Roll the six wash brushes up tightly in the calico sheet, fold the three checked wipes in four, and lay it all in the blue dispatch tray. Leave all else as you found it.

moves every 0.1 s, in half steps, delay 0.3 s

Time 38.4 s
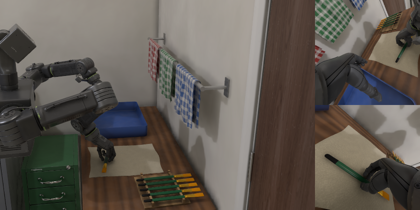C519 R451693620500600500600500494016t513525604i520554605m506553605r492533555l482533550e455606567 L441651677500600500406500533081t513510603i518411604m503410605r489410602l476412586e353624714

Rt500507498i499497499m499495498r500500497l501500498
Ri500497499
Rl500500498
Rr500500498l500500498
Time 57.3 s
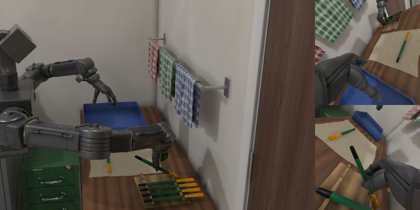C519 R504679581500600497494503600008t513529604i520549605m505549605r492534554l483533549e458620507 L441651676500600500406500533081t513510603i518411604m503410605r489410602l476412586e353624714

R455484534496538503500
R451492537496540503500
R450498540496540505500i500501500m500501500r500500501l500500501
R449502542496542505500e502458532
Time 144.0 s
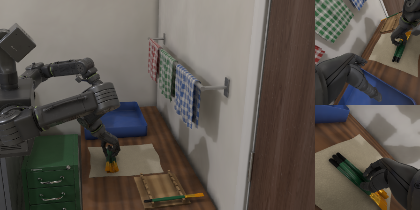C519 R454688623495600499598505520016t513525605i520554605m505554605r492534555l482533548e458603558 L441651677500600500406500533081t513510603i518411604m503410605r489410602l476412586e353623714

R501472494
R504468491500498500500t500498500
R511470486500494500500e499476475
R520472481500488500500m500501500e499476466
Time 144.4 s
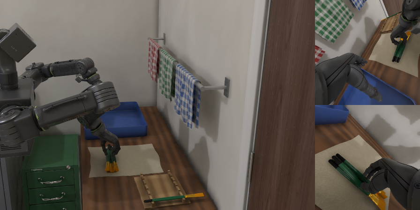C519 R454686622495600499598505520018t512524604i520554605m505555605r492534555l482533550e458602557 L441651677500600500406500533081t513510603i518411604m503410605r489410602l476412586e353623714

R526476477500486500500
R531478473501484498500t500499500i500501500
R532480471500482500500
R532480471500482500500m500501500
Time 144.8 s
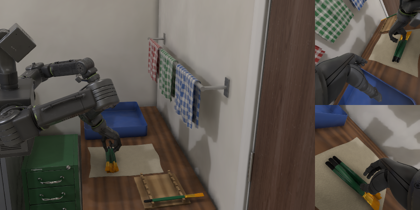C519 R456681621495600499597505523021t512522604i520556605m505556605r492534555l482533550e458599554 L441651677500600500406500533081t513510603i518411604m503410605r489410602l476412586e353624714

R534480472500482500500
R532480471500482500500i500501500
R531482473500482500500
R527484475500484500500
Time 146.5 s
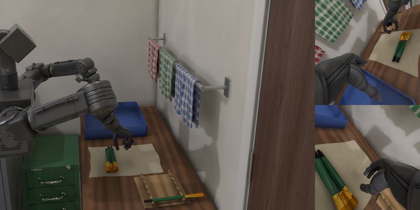C519 R469674611495600497589505545024t512522604i520558605m505558605r492534555l482533550e458595534 L441651677500600500406500533081t513510603i518411604m503410605r489410602l476412586e353624714

R545498420496464503500
R549500412496462505500e483530396
R550500411496460505500e481548391
R551500409494460504500
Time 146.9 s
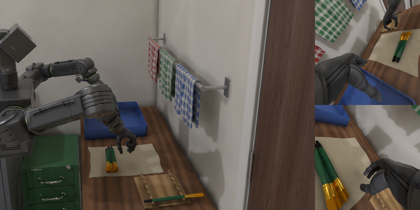C519 R474674602495600495582507557024t512522604i520558605m505558605r492534555l482533550e457595524 L441651677500600500406500533081t513510603i518411604m503410605r489410602l476412586e353624714

R551500409494460504500
R551500409494460504500
R551500409494458504500
R551500409494458504500
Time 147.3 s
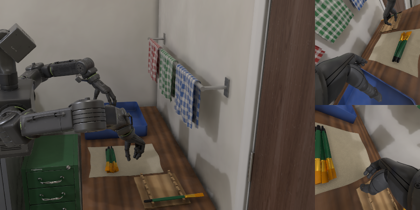C519 R482675588493599491567511573024t512522604i520558605m505558605r492534555l482533550e454600507 L441651676500600500406500533081t513510603i518411604m503410605r489410602l476412586e353624714

R550500411494458504500
R550500411494458504500
R549500412494458504500
R550502415494458504500e495524487
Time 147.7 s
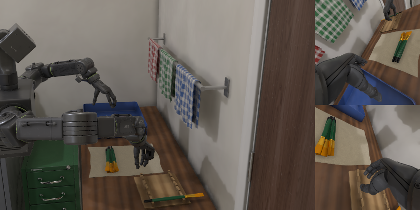C519 R491675573493599486548515586024t512522604i520558605m505558605r492534555l482533550e450605496 L441651676500600500406500533081t513510603i518411604m503410605r489410602l476412586e353624714

R549506421495460502500e503516499
R549508435493460501500e512516512
R548512446491462500500e520520523
R549516459491462500500e527518535
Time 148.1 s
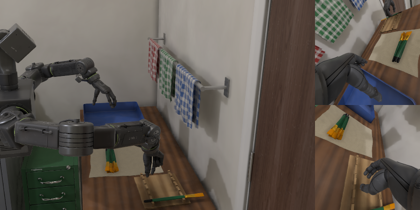C519 R499675559495598482527519594024t512522604i520558605m505558605r492534555l482533550e448610491 L441651676500600500406500533081t513510603i518411604m503410605r489410602l476412586e353624714

R550518466489462499500
R550520471489464499500
R548520474490464497500
R544522477492466498500
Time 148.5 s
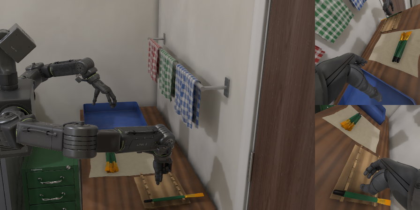C519 R508677550498597477506523597024t512522604i520558605m505558605r492534555l482533550e450613494 L441651676500600500406500533081t513510603i518411604m503410605r489410602l476412586e353624714

R539522479492470498500
R530524483494478499500
R519524487494484499500
R511524492
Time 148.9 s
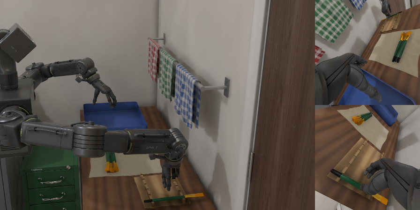C519 R516681545504596473487528595024t512522604i520558605m505558605r492534555l482533550e455616502 L441651676500600500406500533081t513510603i518411604m503410605r489410602l476412586e353624714

R506524496
R503524499
R501520498
R499514497
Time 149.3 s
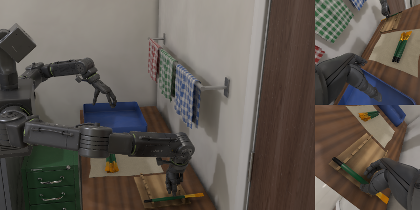C519 R520685543506595470478530593024t512522604i520558605m505558605r492534555l482533550e458620507 L441651676500600500406500533081t513510603i518411604m503410605r489410602l476412586e353624714

R498510499
R498506499
hold
hold
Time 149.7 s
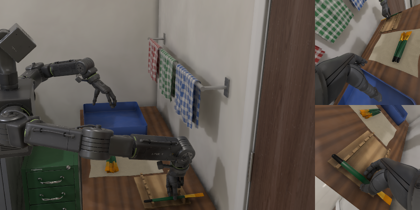C519 R520688543506595470478531593024t512522604i520558605m505558605r492534555l482533550e459622509 L441651676500600500406500533081t513510603i518411604m503410605r489410602l476412586e353624714

hold
Rt500502500i500499500m500497500
Rt500504500i500497500m500495500
Rm500495500
Rt500504500i500497500m500495500
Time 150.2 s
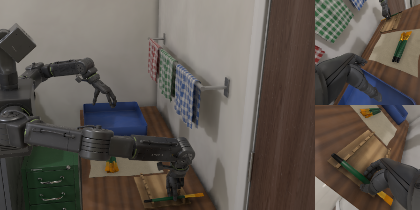C519 R520689543506595470478531593023t512522604i520558605m505557605r492534555l482533550e459622509 L441651676500600500406500533081t513510603i518411604m503410605r489410602l476412586e353624714

Rt500503500i500497500m500495500
Rt500503500i500497500m500495500
Rt500504501i500497501m500495500
Rt500504500i500496500
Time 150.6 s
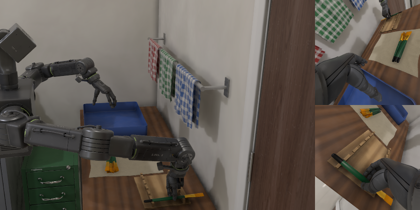C519 R520689543506595470478531593014t512526604i520554605m505551605r492534555l482533550e459622509 L441651676500600500406500533081t513510603i518411604m503410605r489410602l476412586e353624714

Rt500499500i500495500m500500499
Ri500494500
Ri500495500
Ri500494500
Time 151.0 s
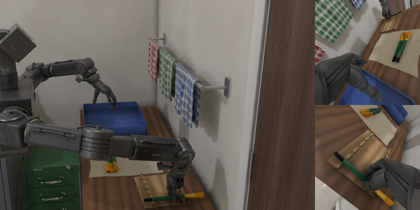C519 R520689543506595470478531593008t512528605i520550605m505547606r492534555l482533550e459622509 L441651676500600500406500533081t513510603i518411604m503410605r489410602l476412586e353624714

Rt501506499i500498499m500499500l500500499
Rt501510497i499498498m500497499r500500498l501500498
hold
Rt501509498i499495497m500496499r500500497l501500498
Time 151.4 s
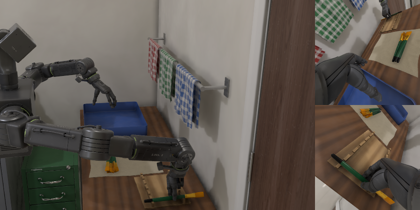C519 R520689543506595470478531593008t512526605i520545606m505548605r492534555l482533550e459622509 L441651676500600500406500533081t513510603i518411604m503410605r489410602l476412586e353624714

Rl500500498
Rt501507499r500500498l500500498
Rr500500498l500500498
hold
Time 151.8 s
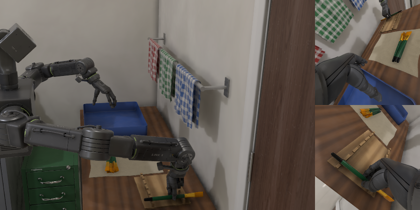C519 R520689543506595470478531593004t513530604i520546605m505547605r492534553l483533548e459622509 L441651676500600500406500533081t513510603i518411604m503410605r489410602l476412586e353624714

hold
R498496499r500501499l500501499
R498494499
R498490499
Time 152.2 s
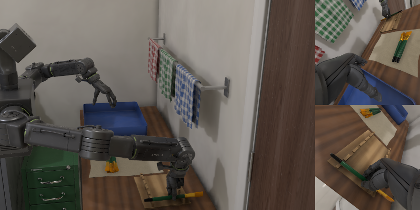C519 R520689543506595470478531593004t513529605i521545605m505546605r492534550l482533546e459622509 L441651676500600500406500533081t513510603i518411604m503410605r489410602l476412586e353624714

R496486498501500498500
R496482500r499501499
R493478501503502499500
R488474506504506500500
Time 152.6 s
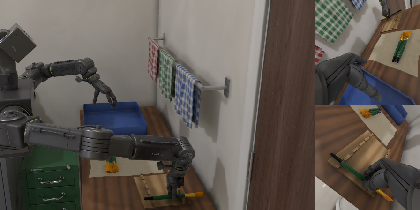C519 R520688543506595470478531593004t513529605i521545605m505546605r492534550l482534545e459622509 L441651676500600500406500533081t513510603i518411604m503410605r489410602l476412586e353624714

R485472508506510501500
R481472511506512501500e491480482
R480476510506512501500
R482480509506510501500
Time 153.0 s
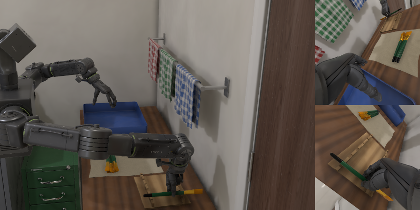C519 R519685544506596471480530593004t513529605i521545605m505546605r491535549l482534545e458621507 L441651676500600500406500533081t513510603i518411604m503410605r489410602l476412586e353624714

R488486506
hold
R496496500502502501500
hold
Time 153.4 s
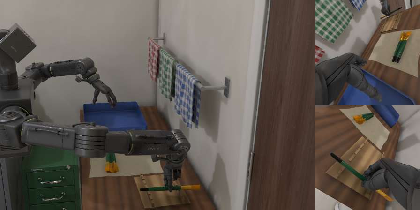C519 R516681546504596474486526595004t513529605i521545605m505546605r491535549l482534545e456618503 L441651676500600500406500533081t513510603i518411604m503410605r489410602l476412586e353624714

hold
hold
R495498506500502500500
R489496513500506500500
R481494526503512499500
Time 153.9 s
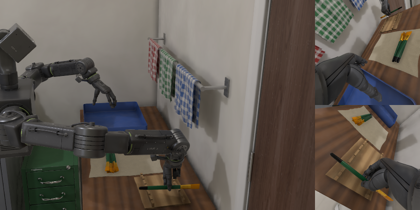C519 R516681546504597475487525596004t513529605i521545605m505546605r491535549l482534545e456617502 L441651676500600500406500533081t513510603i518411604m503410605r489410602l476412586e353624714

R471492537503518499500
R462490551504524500500
R455490561504528500500t501508497i499497499e492482489
R453490566506530501500e494478495
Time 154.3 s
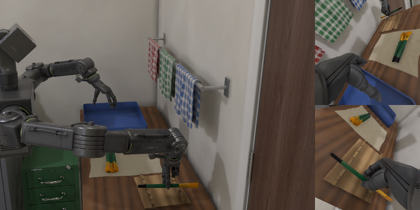C519 R514680549503597475491525596004t513529605i521545605m505546605r491535549l482534545e455617502 L441651676500600500406500533081t513510603i518411604m503410605r489410602l476412586e353624714

R452490568507532499500
R452488568507532499500
R452488568507532499500
R452488568507532499500
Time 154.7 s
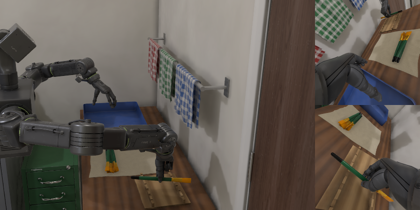C519 R507679558499597477506523597004t513529604i520546605m505546605r491535549l482534545e454614499 L441651676500600500406500533081t513510603i518411604m503410605r489410602l476412586e353624714

R451492565507534499500e502470514
R449494564507534499500e502464519
R448498562507536499500i499496499m500496498e504472520
R446500561506538496500e506482520
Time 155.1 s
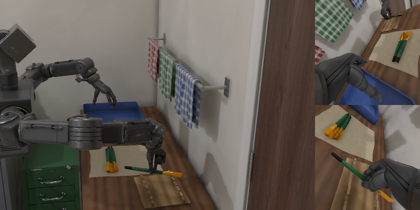C519 R500677570496598481524519595004t513529604i520546605m505546605r491535549l482534545e453610500 L441651676500600500406500533081t513510603i518411604m503410605r489410602l476412586e353624714

R446502561506538496500e508486524
R446502561507538495500e512498526
R446502561507540495500e514498531
R447502559507540495500e517502539
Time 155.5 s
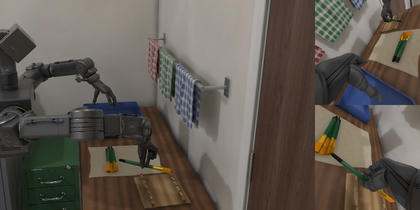C519 R492677580494599485543516589004t513529604i520546606m506546605r491535549l482534545e454605502 L441651676500600500406500533081t513510603i518411604m503410605r489410602l476412586e353624714

R447502559507540495500
R447502559507540495500
R447502559507540495500
R446502561507540495500
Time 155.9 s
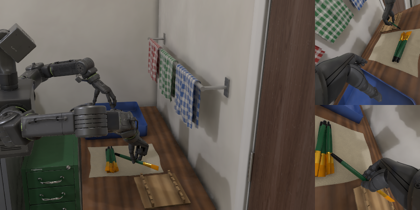C519 R483678590495599489562512578004t513529604i520545606m506546605r491535549l482534545e455604507 L441651676500600500406500533081t513510603i518411604m503410605r489410602l476412586e353624714

R446504561506540496500
R446504561506540496500e518502586
R447502559506540496500e511488596
R447502559505540494500e507490605
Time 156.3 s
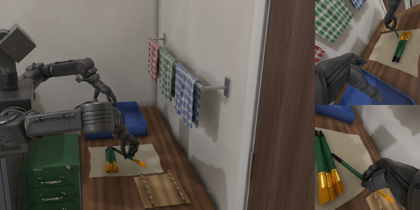C519 R475678600496600493578507562004t513529604i520545606m506546605r491535549l482534545e459605516 L441651677500600500406500533081t513510603i518411604m503410605r489410602l476412586e353624714

R445502558505540494500e500484611
R449504555505536494500e492478609
R454506549504534495500e485474606
R464510538504528497500e482478589
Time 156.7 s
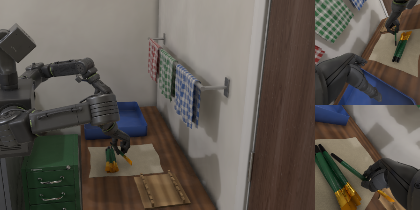C519 R466679611497600497590504543004t513529604i520545606m506546605r491535549l482534545e461604531 L441651677500600500406500533081t513510603i518411604m503410605r489410602l476412586e353624714

R473514529501522498500e483486572
R480518519501514498500e487494556
R487520514501510498500e488496543
R489520508500508500500e492504534
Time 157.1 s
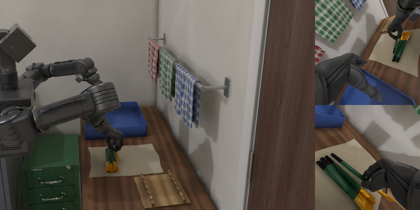C519 R459680619499600500597501526004t513529604i520545606m506546605r491535549l482534545e459600548 L441651677500600500406500533081t513510603i518411604m503410605r489410602l476412586e353624714

R490520506500508500500e496510527
R490520506500508500500e498514523
R493518505
R494514504500504500500
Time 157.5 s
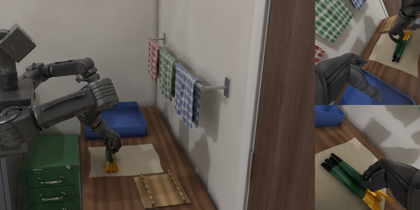C519 R457684622500600500598500519004t513529604i520545606m506546605r491535549l482534545e457599556 L441651677500600500406500533081t513510603i518411604m503410605r489410602l476412586e353624714

R495508502
hold
R498502499502502501500
hold
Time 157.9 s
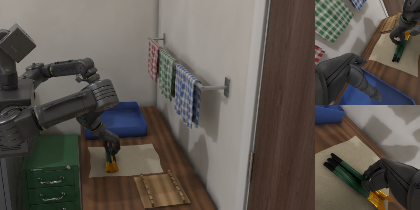C519 R456687623500600499599500516004t513529604i520545606m506546605r491535549l482534545e457601560 L441651677500600500406500533081t513510603i518411604m503410605r489410602l476412586e353624714

hold
hold
hold
hold
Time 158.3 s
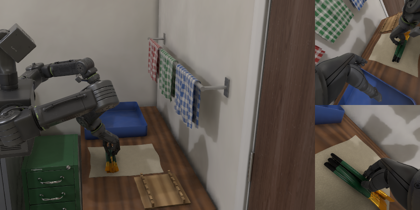C519 R456687623499600500599501515004t513529604i520545606m506546605r491535549l482534545e457602560 L441651677500600500406500533081t513510603i518411604m503410605r489410602l476412586e353624714

R497500496499500497500
Rt501505499i499497499
R496502498t500502500i500499500m500499500
R496500498501502498500t500499500i500501500m500501500
Ri500501500m500502500
Rt500499500i500502500m500502500
Rt500498500i500503500m500502500
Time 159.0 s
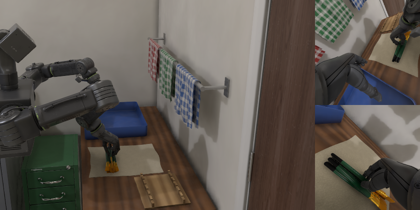C519 R456687623500600500599500515005t513528605i520546606m506546605r491535549l482534545e457602561 L441651677500600500406500533081t513510603i518411604m503410605r489410602l476412586e353624714

Ri500502500
Ri500503500m500502500r500500501l500500501
Ri500504500m500503500r500499503
Rt500499500i500505500m500504500r500499504l500500501
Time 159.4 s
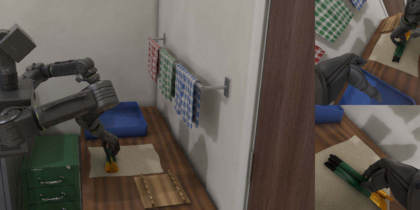C519 R455688623501600500599499514009t513527605i520548606m506549605r491535549l482534545e457602561 L441651677500600500406500533081t513510603i518411604m503410605r489410602l476412586e353624714

Rr500499504l500500501
Ri500501499m499502500l500500501
Rr500500502l500500501
Rl500500501
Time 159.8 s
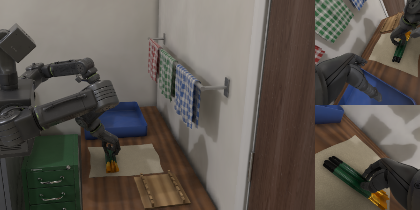C519 R455688623501600500599499514014t513526605i520552606m506552605r491534552l482534546e457602561 L441651677500600500406500533081t513510603i518411604m503410605r489410602l476412586e353624714

Rr500500501l500500501
R499496497l500500501e496492503
R499492497t500499499i500501500m500501500l500500501e493484505
R499484497l501499502e492478503
R500478496t500498500i500502500m500502500l501499502
